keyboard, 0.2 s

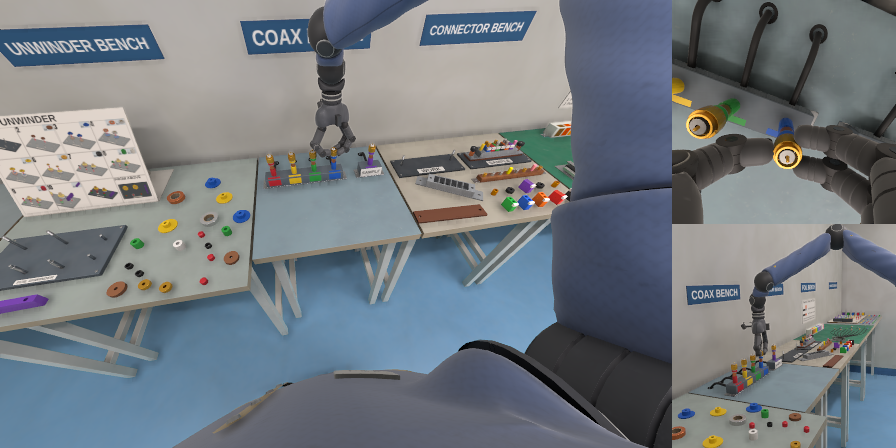R -12 457 712, 1 100 -1, 89 0 46, 16, tips 0 -20 157, 15 18 160, -15 19 160. Base. Camera 561, 0 77 64, 100 0 0

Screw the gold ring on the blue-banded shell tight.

> a1 e22 x15 middle 0 -1 0
